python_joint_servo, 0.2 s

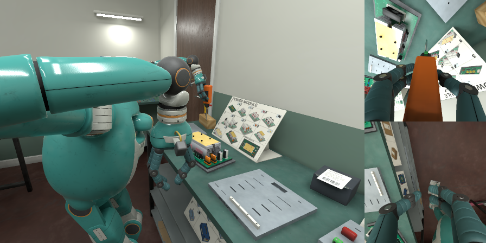R joints 101 122 -74 132 -65 92 19, 270 -397 222, 0 1 -100, -97 -25 0, 14, tips 0 -16 145, 12 14 146, -12 15 146. L joints 109 96 -78 105 -68 70 88, 500 313 284, 38 -28 -88, 60 80 0, 36, tips 0 26 145, 12 -26 146, -12 -26 146. Torso joints 466. Base. Camera 261 -755 482, 8 95 -31, 100 -8 2
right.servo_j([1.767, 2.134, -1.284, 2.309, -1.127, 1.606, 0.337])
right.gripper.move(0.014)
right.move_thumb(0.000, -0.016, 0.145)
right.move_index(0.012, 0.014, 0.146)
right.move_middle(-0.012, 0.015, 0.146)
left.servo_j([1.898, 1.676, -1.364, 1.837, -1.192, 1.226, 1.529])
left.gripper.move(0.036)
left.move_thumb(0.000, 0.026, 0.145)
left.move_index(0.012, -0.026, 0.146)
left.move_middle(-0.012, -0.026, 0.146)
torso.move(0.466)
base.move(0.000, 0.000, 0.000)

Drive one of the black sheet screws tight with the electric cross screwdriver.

right.servo_j([1.765, 2.133, -1.286, 2.308, -1.129, 1.605, 0.336])
left.servo_j([1.897, 1.618, -1.330, 1.922, -1.156, 1.208, 1.490])
left.gripper.move(0.021)
left.move_thumb(0.000, -0.004, 0.132)
left.move_index(0.012, -0.001, 0.137)
left.move_middle(-0.012, -0.001, 0.137)
